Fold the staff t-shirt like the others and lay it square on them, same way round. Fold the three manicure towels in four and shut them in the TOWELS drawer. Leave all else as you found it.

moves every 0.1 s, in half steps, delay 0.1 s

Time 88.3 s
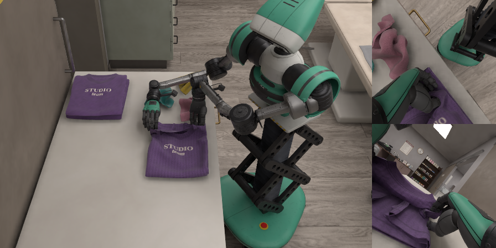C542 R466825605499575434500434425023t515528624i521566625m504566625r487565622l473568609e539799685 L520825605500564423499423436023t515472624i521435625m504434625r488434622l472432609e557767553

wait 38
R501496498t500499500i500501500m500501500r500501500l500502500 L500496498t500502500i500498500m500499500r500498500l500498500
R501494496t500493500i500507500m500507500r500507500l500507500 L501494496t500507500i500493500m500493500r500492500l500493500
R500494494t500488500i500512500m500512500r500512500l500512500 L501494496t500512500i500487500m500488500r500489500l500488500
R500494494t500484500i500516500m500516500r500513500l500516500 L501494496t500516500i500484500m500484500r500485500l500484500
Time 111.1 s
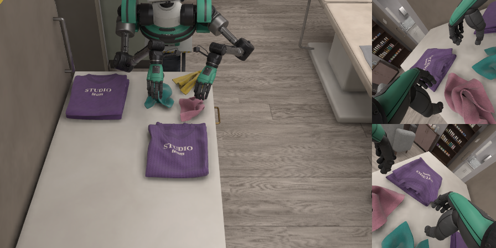C542 R469806645500600493499493400049t515515625i521579625m504580625r487580622l473582609e420812717 L519806644496600495551507586050t515485624i521421625m504421625r488420622l473418609e578798727

R499492502498500500500
R499502504 L499502504
hold
hold
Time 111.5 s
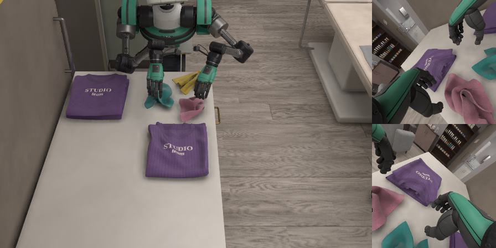C542 R469805645500600492499492400049t515515625i521579625m504580625r487580622l473582609e421813717 L519805645496600494551507586050t515485624i521421625m504421625r488420622l473418609e577800726

R501506487e495492497 L501506487
R504510476e487482491 L502510477
R508516459e483470484 L504516458
R510522442e484460479 L504522443
